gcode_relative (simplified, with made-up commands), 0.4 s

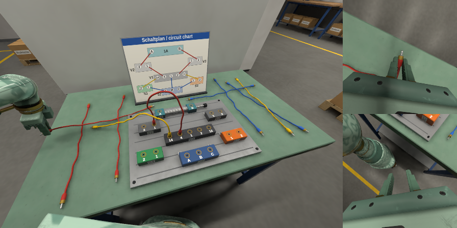R 213 -418 180, 15 41 -90, 94 -34 1, 34. L 385 563 67, -13 20 -97, 84 55 0, 13. Base. Head 6 47. Camera 143 8 498, 67 7 -74, 11 -99 0

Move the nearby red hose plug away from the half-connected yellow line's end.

T2 G91 G1 X71.6 Y39.1 Z3.5 A2.7 B1.7 C-8.6 S0.0
